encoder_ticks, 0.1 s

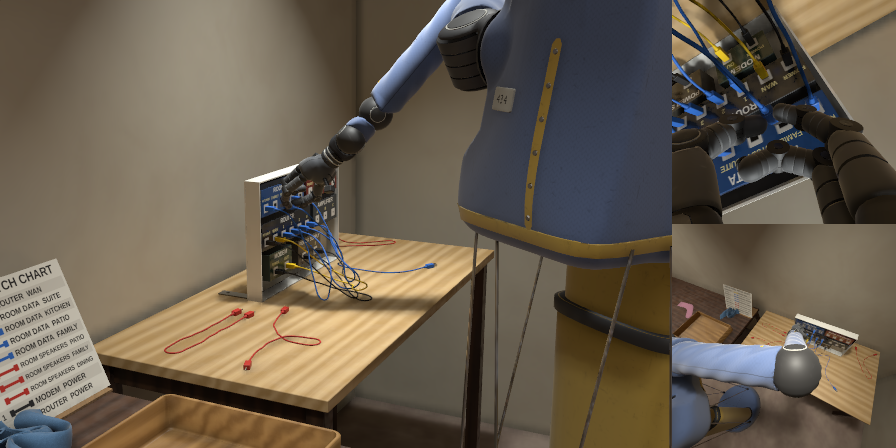R joints 63 135 -118 117 5 -20 51, 151 -972 1097, 47 -56 -68, 88 24 40, 0, tips 0 -30 165, 15 -3 168, -15 -25 119. Torso joints 916. Base. Camera 1081 1088 1573, -45 -86 -23, -88 47 0
2762,3579,709,3375,2101,1816,2627,0,0,-30,165,15,-3,168,-15,-25,119,916,0,0,2048

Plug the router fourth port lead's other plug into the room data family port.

2749,3570,730,3359,2076,1849,2642,0,0,-16,160,15,-25,152,-15,-25,119,916,0,0,2048
